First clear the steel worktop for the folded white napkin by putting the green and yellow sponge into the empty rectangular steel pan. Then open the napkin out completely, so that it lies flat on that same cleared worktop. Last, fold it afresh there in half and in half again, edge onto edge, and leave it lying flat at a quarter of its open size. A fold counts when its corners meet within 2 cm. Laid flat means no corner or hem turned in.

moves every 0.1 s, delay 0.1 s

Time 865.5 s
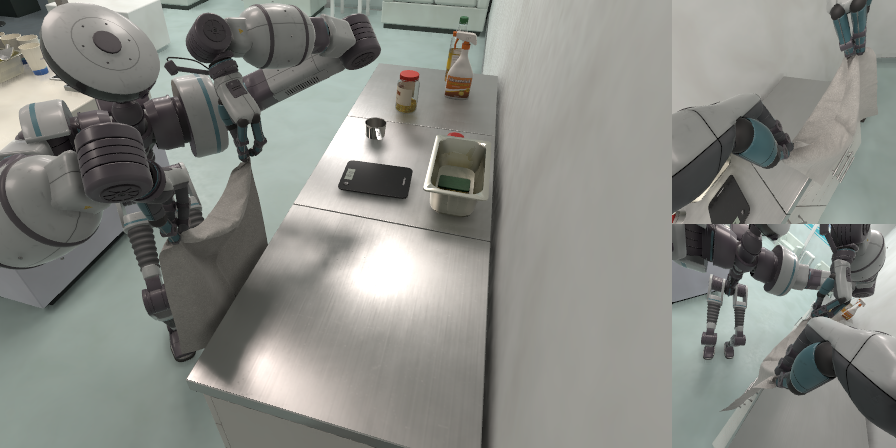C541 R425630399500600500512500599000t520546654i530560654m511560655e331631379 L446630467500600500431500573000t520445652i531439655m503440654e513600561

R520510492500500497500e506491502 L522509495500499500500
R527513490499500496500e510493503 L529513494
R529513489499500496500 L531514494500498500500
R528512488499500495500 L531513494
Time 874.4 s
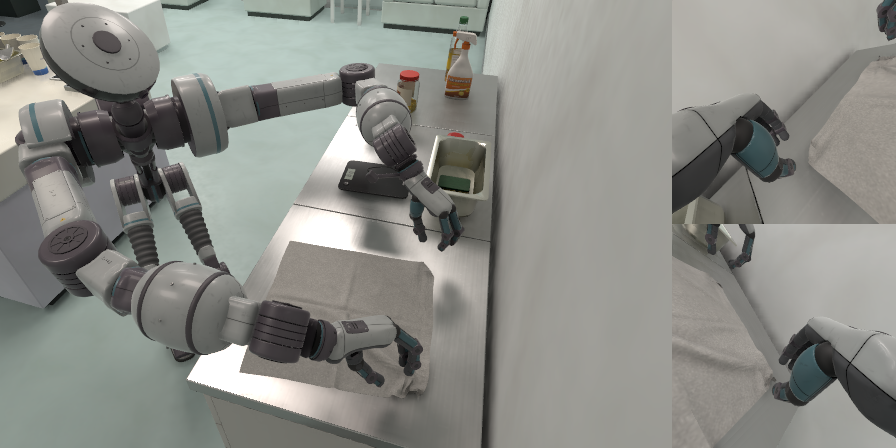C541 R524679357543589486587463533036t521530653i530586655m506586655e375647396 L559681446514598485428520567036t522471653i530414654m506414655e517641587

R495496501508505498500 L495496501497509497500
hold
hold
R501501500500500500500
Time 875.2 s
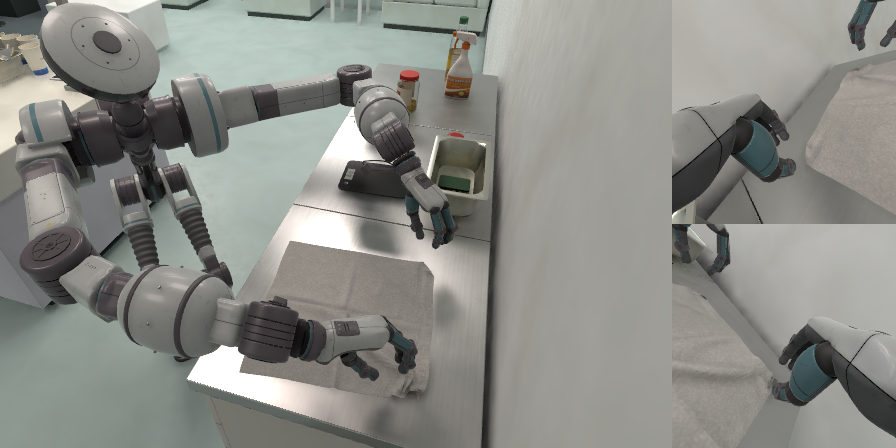C541 R522677357545589493588458521036t521530653i530586655m506586655e370647392 L556679446516597480440526575036t522471653i530414654m506414655e515644591

R493502512501501501500 L497503494499501499500
R486502526502502502500 L493505488498501498500
R479502536503502502500e465482483 L490506484497500498500
R476503541503502502500e464474485 L490507483497499498500
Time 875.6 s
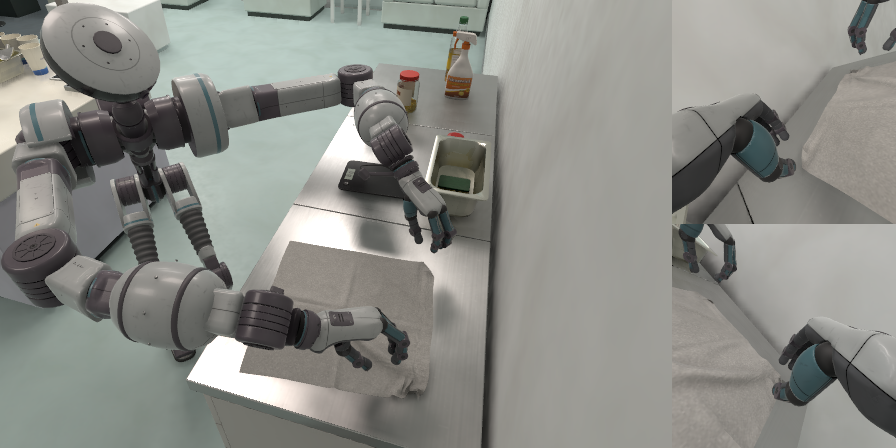C541 R518678365543590493589459518036t521530653i530586655m506586655e364646389 L555680442517596478441528575036t522471653i530414654m506414655e515643590

R475505544504502502500e468471488 L490508482497500497500
R476505545504502503500e473466493 L490508481497500497500
R475505544504502503500e479462497 L491508483497500498500
R476504544504501503500e483458501 L493506486497500498500
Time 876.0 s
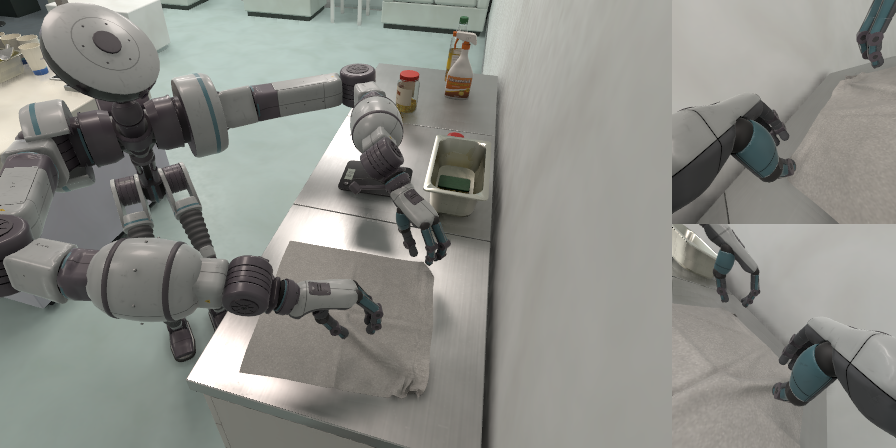C541 R507680383540591496591461513036t521530653i530586655m506586655e350632384 L551684434521594474441534574036t522471653i530414654m506414655e517641585

R476503544504502503500 L495506491497500498500
R476504544504502504500 L496507494
R477504542504502504500e491471506 L498507496
R480505537504502503500e488493499 L498507497
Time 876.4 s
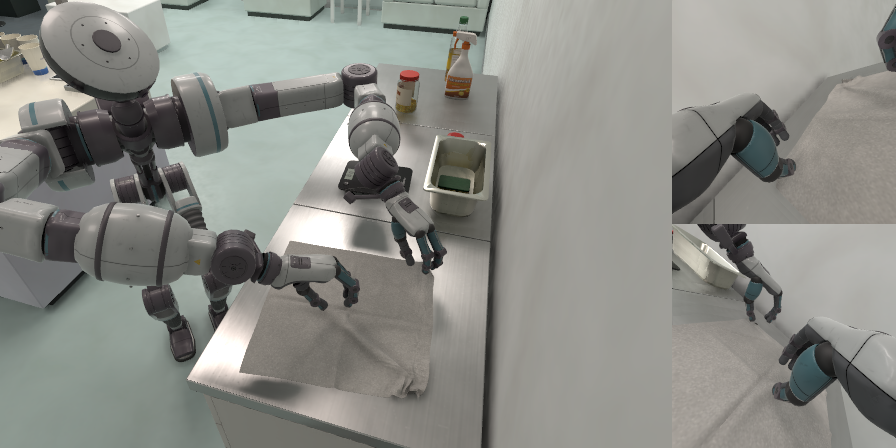C541 R497682402537593499593463509036t521530653i530586655m506586655e345611387 L549686430523593471442537573036t522471653i530414654m506414655e518640582

R485507526503501502500 L499507497
R491509517502501501500 L499506498
R495511510 L500507500
R498512506501500501500 L501507501
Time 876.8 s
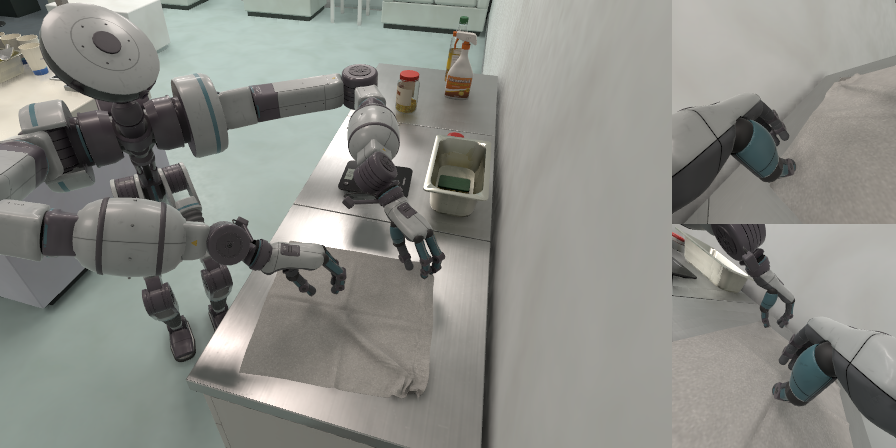C541 R491686412535594501594465505036t521530653i530586655m506586655e341612385 L548689430523593471442537573036t522471653i530414654m506414655e518641581

R500512502 L501507500
R500513500 L500507500
R500512499 L500506500
R500511500 L500505500
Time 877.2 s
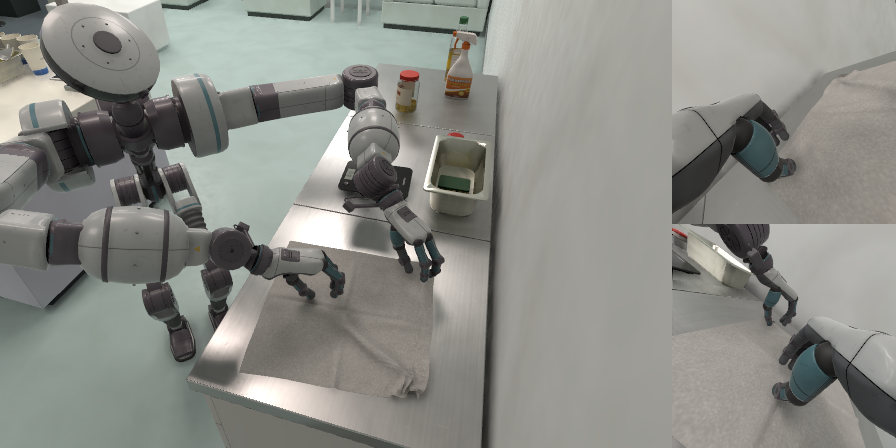C541 R491691413534594502594466505036t521530653i530586655m506586655e341617384 L548692430523593471442537573036t522470653i530414654m506414655e518641581

R500507500 L500505500
Lt500501500
Rt501497501 Lt500502500
Rt501496501 Lt500503500
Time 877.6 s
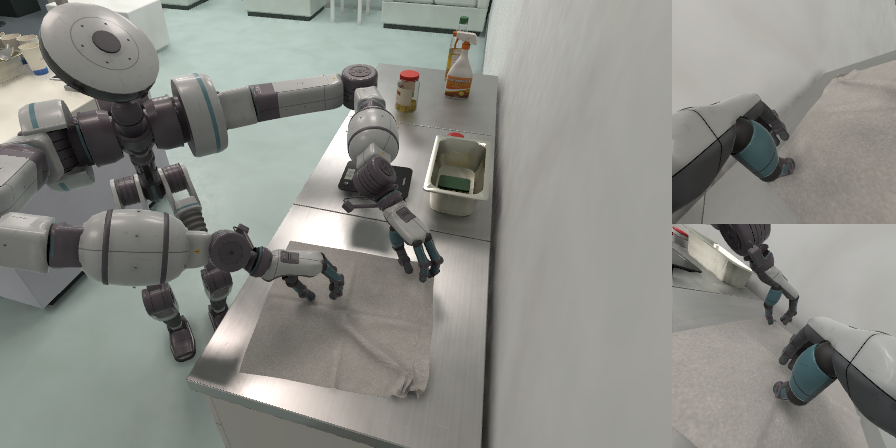C541 R490692413534594502594466505033t521532653i530586655m506586655e341618384 L548692430523593471442537573034t521468653i530414654m506414655e518641581

L503504500t500503501
Rt501495501 L507502501t500504501
Rt501494501 L513501503t500504501
L517501505
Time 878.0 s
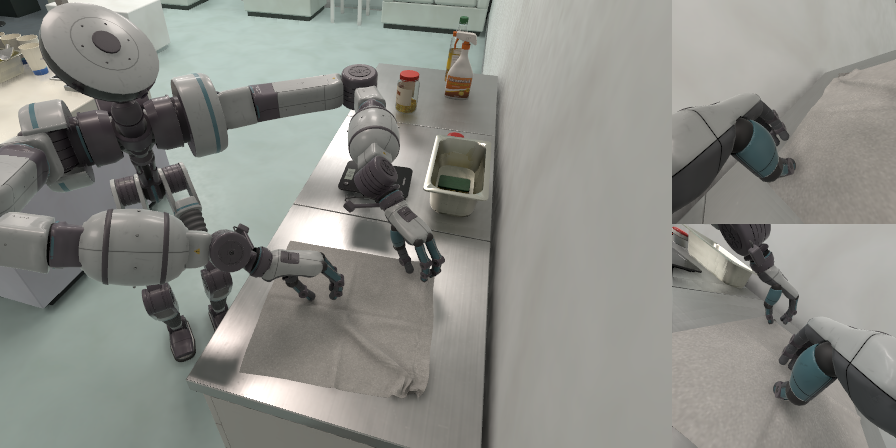C541 R490692413534594502594466505033t521532653i530586655m506586655e341618384 L549692430523593471442537573035t522469653i530414654m506414655e518641581

Rt501493501 L519502506
L519502506
Rt501493501 L519502506t498502500
Rt501492501 L518502506
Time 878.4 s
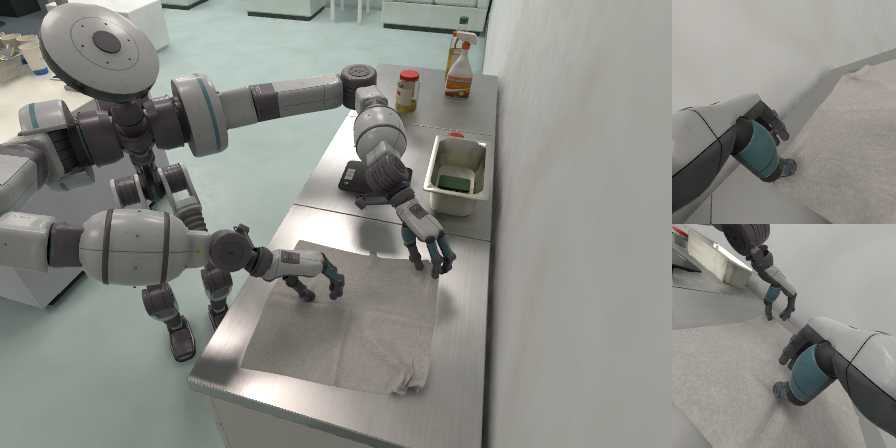C541 R490692413534594502594466505034t521532653i530586655m506586655e341618384 L557692433523593471442537573036t523471653i530414654m506414655e518642583

L519502506t497502500
L519502506
Rt501491502 L519503506
L518502506
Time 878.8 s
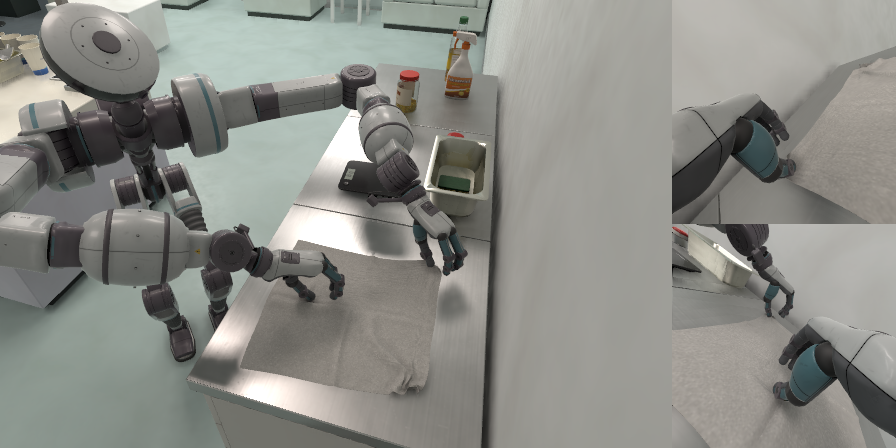C541 R490692413534594502594466505035t521531653i530586655m506586655e341618384 L564692435523593471442537573037t522471653i530414654m506414655e517642584

L517500506500500499500t498501501
L513488503
Rt501490502 L506474497500501499500
Rt501490501 L496472482499505500500t500499500e504494490
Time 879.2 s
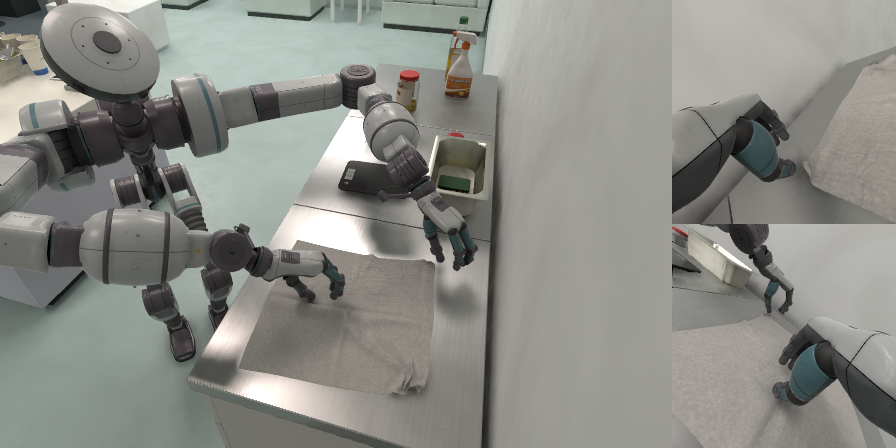C541 R490692413534594502594466505035t521531653i530586655m506586655e341618384 L570689437523593471443537573038t520472654i530414654m506414655e517642585

L488479467499510500500t501498499e508492479
Rt502490501 L484488458499512499500
Rt502489501 L482490454499512499500
L481492455499513499500
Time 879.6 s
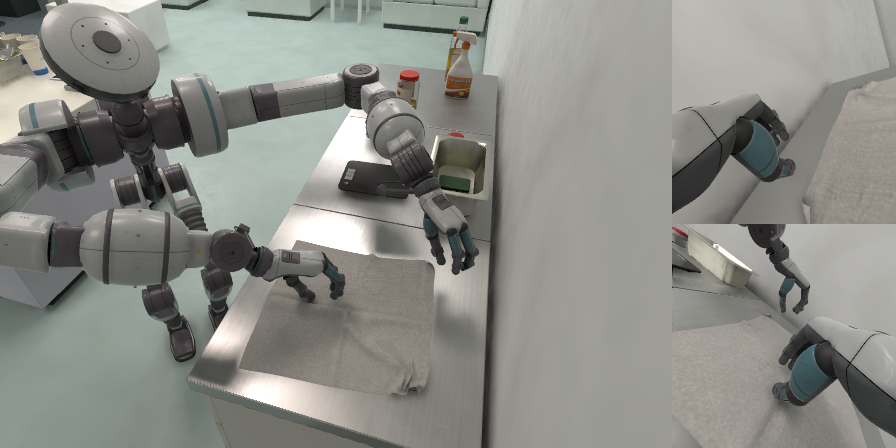C541 R491692413534594502594466505036t521530653i530586655m506586655e341618384 L564680423519592466454539580036t521470653i530414654m506414655e519639577

L482492455499513500500
L482494455498513500500
L481495454498512500500e504492462
L480498455499511499500
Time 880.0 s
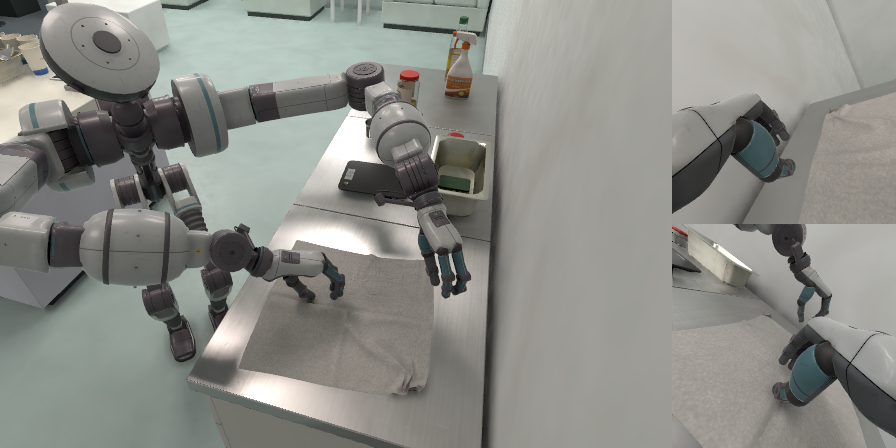C541 R490692413534594502594466505035t522531653i530586655m506586655e341618384 L555677403513592462470540587036t521470653i530414654m506414655e522632562

Rt501489502 L478503456499510499500
L476506457499508500500
L476509458499507500500
L476510458499508500500
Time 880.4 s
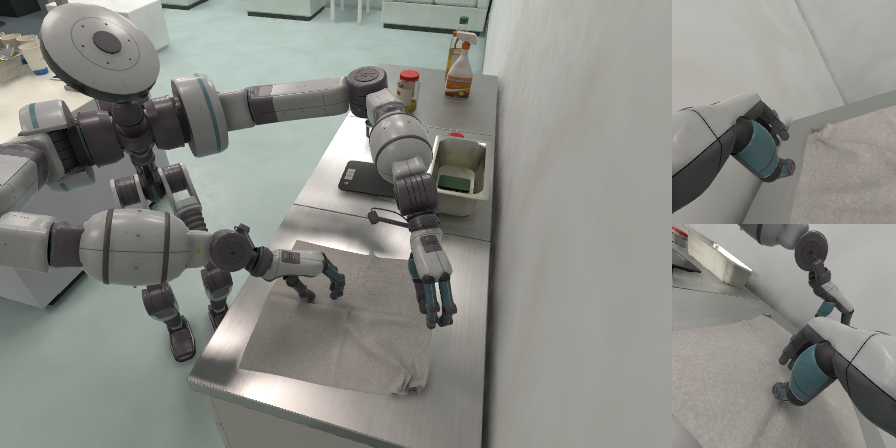C541 R491692413534594502594466505035t522530653i530586655m506586655e341618384 L545678384508591460483541590036t521470653i530414654m506414655e522629544

L476510458499508500500
Rt501488502 L476509459499507500500e497508462
L478510461499506500500
Rt501488501 L482509468499506500500
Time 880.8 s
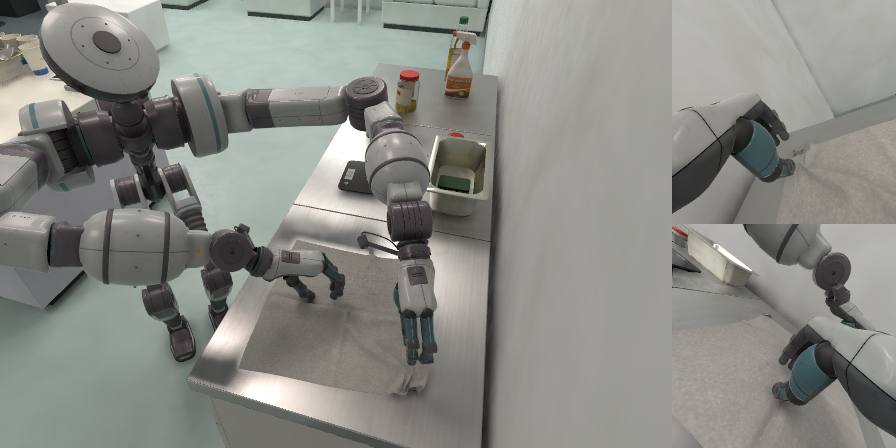C541 R491691413534594502594466505035t522530654i530586655m506586655e341618384 L534682366503591459493541591036t521470653i530414654m506414655e521630527

R500507500 L487506476499504500500
L493504488499502500500
Rt501488501 L498501496
Rt501488501
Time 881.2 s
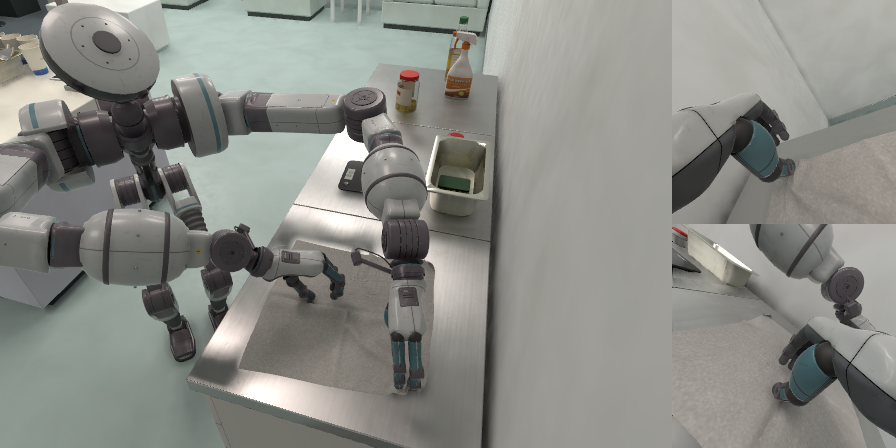C541 R491692413534594502594466505036t522530653i530586655m506586655e341618384 L529684358501591458498542591036t521470653i530414654m506414655e519633517

hold
hold
Rt501487502 L500501499
L500504500
L501509500
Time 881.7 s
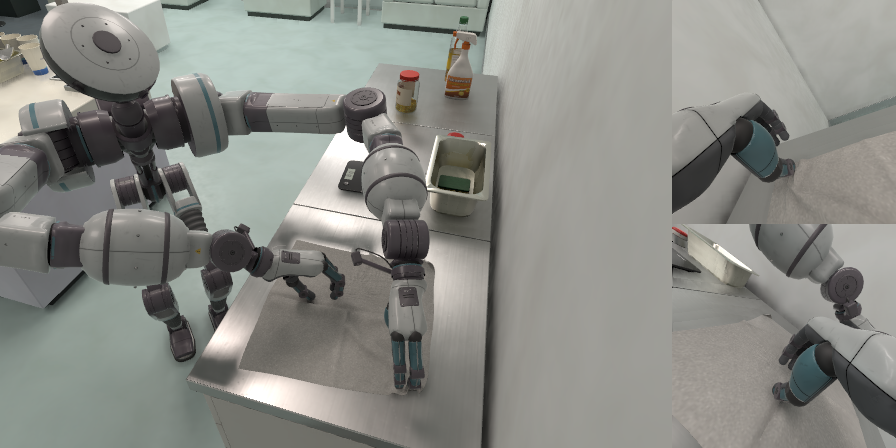C541 R491692413534594502594466505036t521530653i530586655m506586655e341618384 L529684358501591457498543590036t521470653i530414654m506414655e519633517

L501513500
L501515499
Rt501488501 L500514499
L500513499
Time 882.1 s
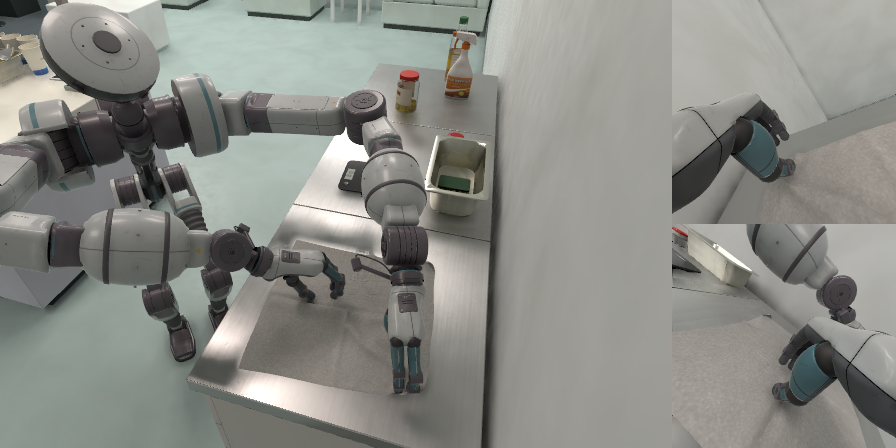C541 R491691413534594502594466505036t521529653i530586655m506586655e341618384 L529689358501591458498542591036t521470653i530414654m506414655e520635517

L500510499
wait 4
L501502499
hold
Lt501501500
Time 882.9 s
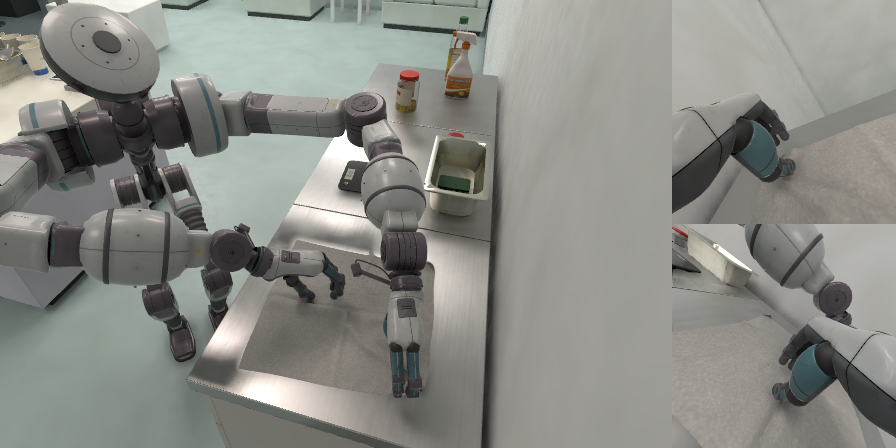C541 R491691413534594502594466505036t521530653i530586655m506586655e341618384 L529692358501591457498543590035t521470653i530414654m506414655e520636516

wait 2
L504502495
L508502491
L510502488t500501501
Rt501489501 L511502488
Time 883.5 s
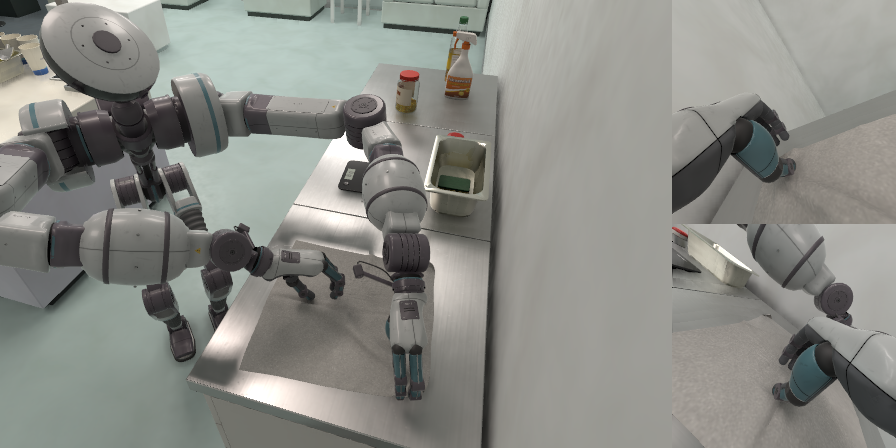C541 R491691413534594502594466505037t521529653i530586655m506586655e341618384 L530692356501591458498542591036t522470653i530414654m506414655e519638515

L511503489t499501501
L511503488
L511503488
L512503488t498502500
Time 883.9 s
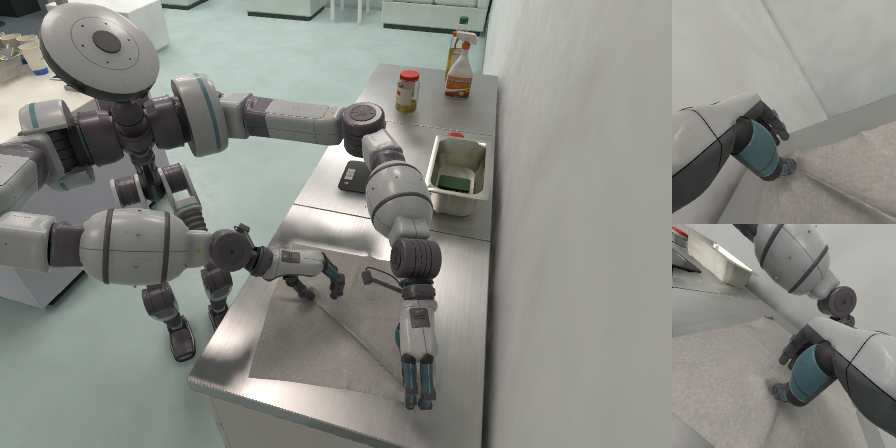C541 R490692413534594502594466505036t521529653i530586655m506586655e341618384 L534692352501591458498542591036t522470654i530414654m506414655e518641509

L512503488
L511503488
Rt501490502 L511503488
L511504488t498501499
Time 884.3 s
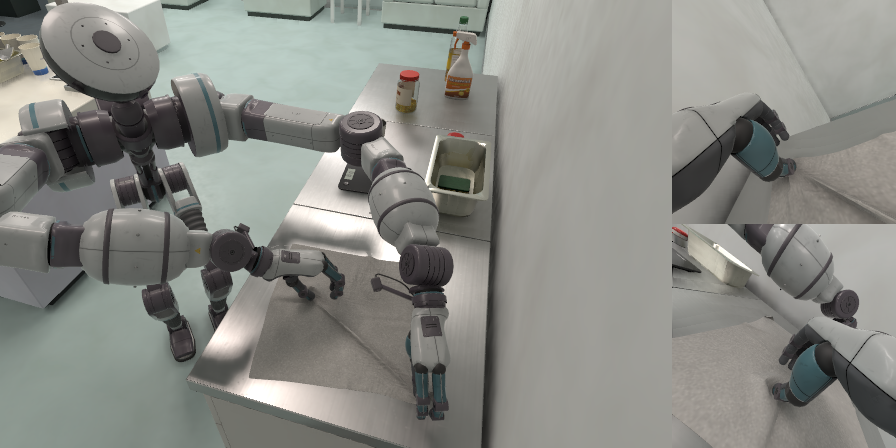C541 R490692413534594502594466505036t521529653i530586655m506586655e341618384 L539692347501591458498542591036t522471654i530414654m506414655e516644504

L512504488
Rt501490501 L512503488
L511503488t498501500
L511501489
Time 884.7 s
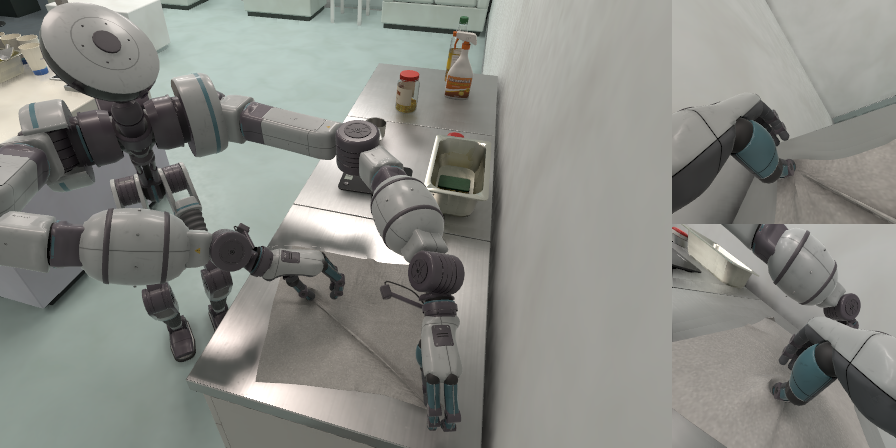C541 R490691413534594502594466505036t521530654i530586655m506586655e341618384 L543692342500591458498542591036t522471653i530414654m506414655e513647497

L507490492
L505478499
L506471512500501500500t500499500
L511474526501501500500t501499500
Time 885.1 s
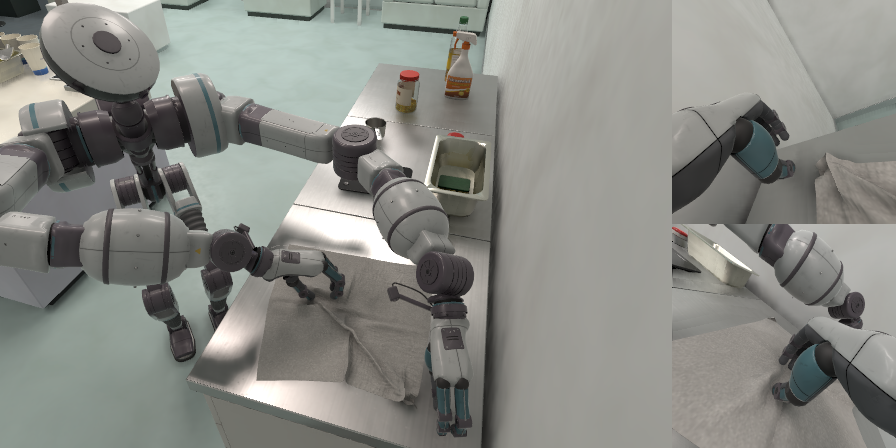C541 R491691413534594502594466505036t522529653i530586655m506586655e341618384 L546687339501591458498542591038t520472653i530414654m506414655e512646493

Rt500490501 L515484535502502500500
L516493539502502500500t501499500
L516497539502502500500
L515496538502502501500
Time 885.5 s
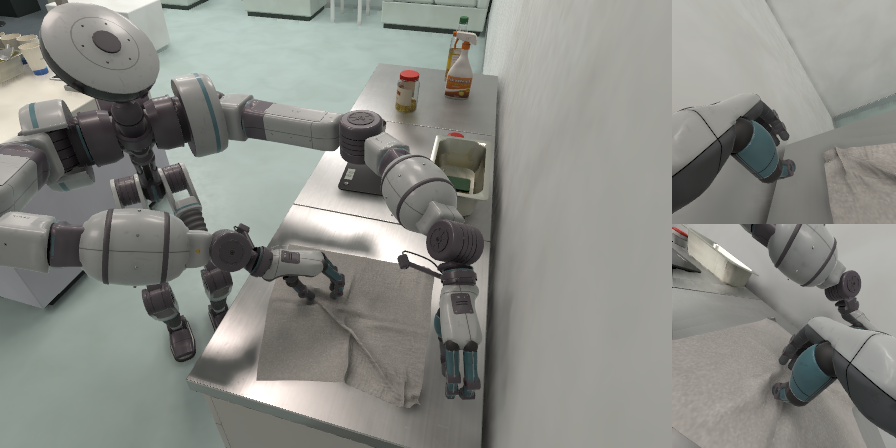C541 R490692413534594502594466505036t522530653i530586655m506586655e341618384 L551679353500591460500540591037t521471653i530414654m506414655e517642506

L513496531502502501500
Rt500491501 L510498523502502500500
L505501511
R500507499 L502502503
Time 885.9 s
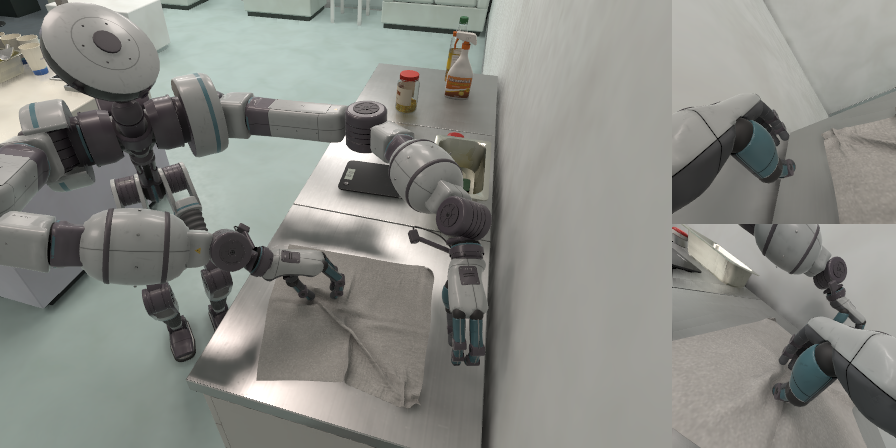C541 R491692413534594502594466505036t521529653i530586655m506586655e341618384 L556678367499592461503539592036t521471653i530414654m506414655e520641517

hold
Rt501491501
R500504499e500500500 L499501498
R500491498e499488503 L494502491499499501500
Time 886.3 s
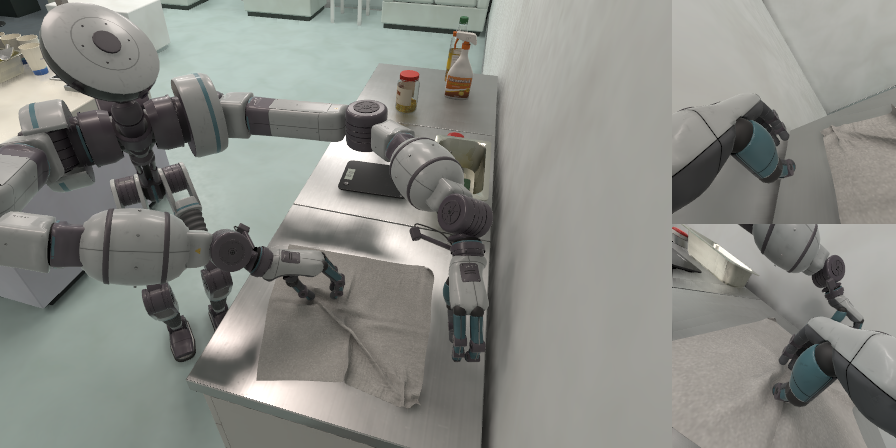C541 R490692413534594502594466505036t521530653i530586655m506586655e341618384 L557678368499593462503538592036t521471653i530414654m506414655e520641518

R499478495t500492501e496479505 L487504484498498501500
R493478484500497500500t500502500e487485501 L483505480498498500500
R489484473500495499500t499507500e481501495 L483502479497497499500
R486492465500494499500e475526487 L481505478498497499500
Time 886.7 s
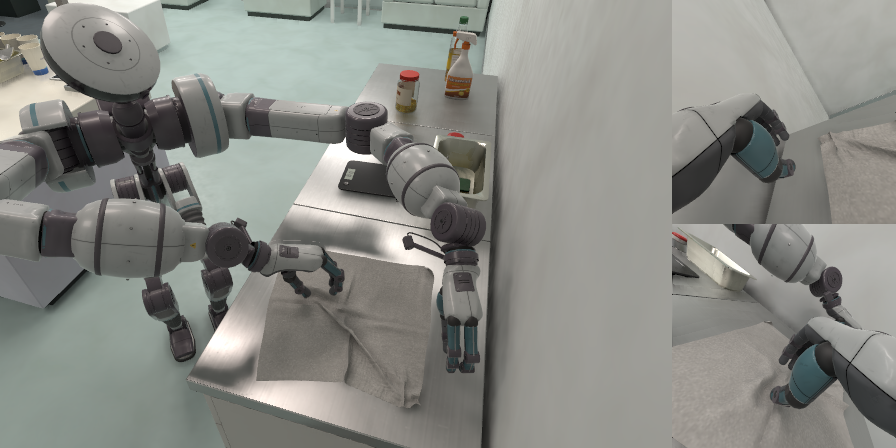C541 R489685410534594502594466507044t522522654i530586655m506586655e339611385 L552679362499592460501540592036t521471653i530414654m506414655e520641515

R484497460500493500500t500505500e472546483 L479508475498498500500e496501485
R482500456500492500500e472555484 L479508474
R480501454500492500500e477554488 L479509477
R481498453500492500500e482545493 L482505481
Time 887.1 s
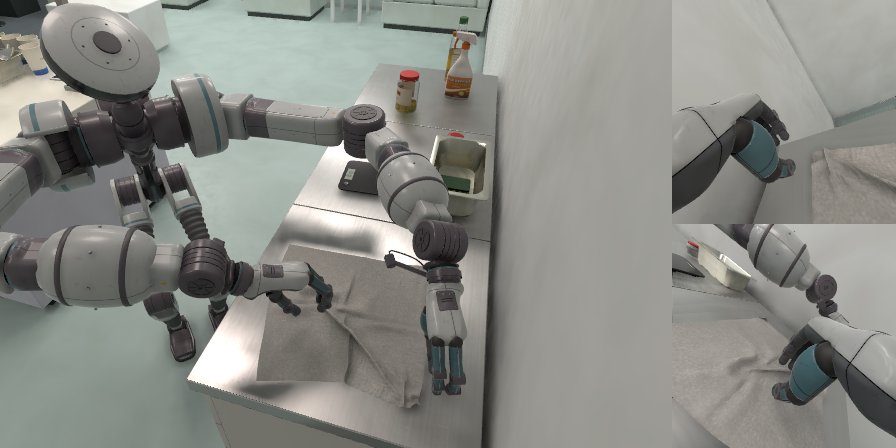C541 R482683394534594506593466516037t522529654i530586655m506586655e328627379 L544682352501591458498542591036t521471653i530414654m506414655e518641509

R481499457500492500500e489537496 L486506486
R484502462500493500500e494528498 L491510491
R489505471500495500500e498518499 L496510494
R494508481500497500500 L498509497
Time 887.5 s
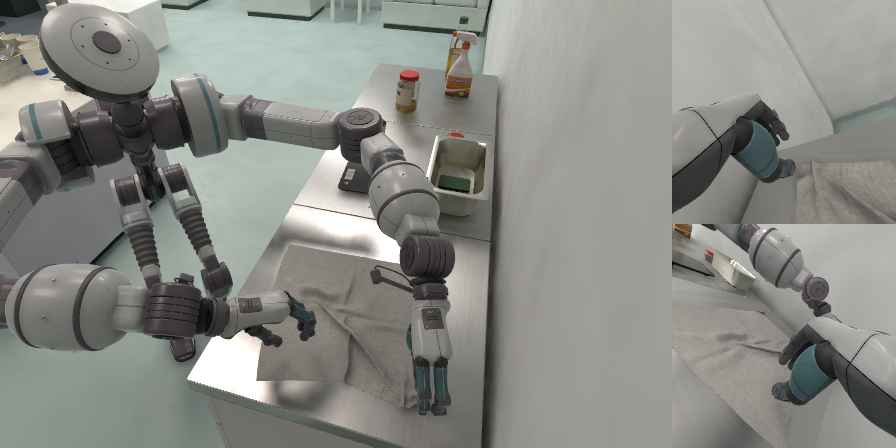C541 R474682376533594510590466526036t522529654i530586655m506586655e322644377 L537685346501591458498542591036t521471653i530414654m506414655e516641503

R497510491 L499509500
R498511496 L499509500
R499512499 L500510500
R500513500 L500511500
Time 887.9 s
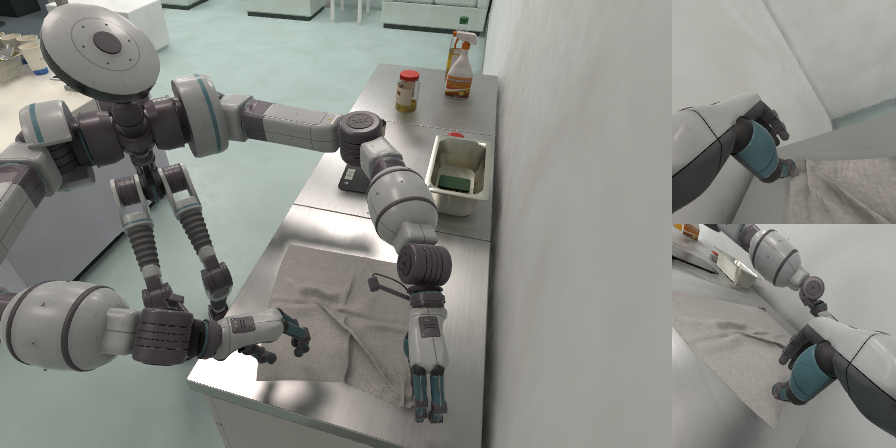C541 R472686370533594511589465529036t522529654i530586655m506586655e322649377 L537689345501591457498543590036t521471653i530414654m506414655e515643502

R501513500 L500510500
R500511500 L500508500
hold
R500503500
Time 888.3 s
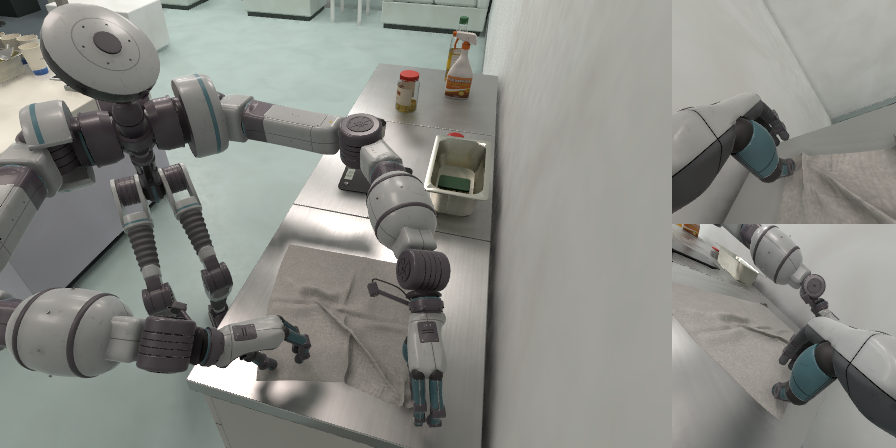C541 R472691370533594511589466529036t522530654i530586655m506586655e322652377 L537692345501590457498543590035t521469653i530414654m506414655e515644502

Rt500499500
Lt501502501
R500503500 Lt501503501
R495502501t500498500e495497499
R489501502e488496499
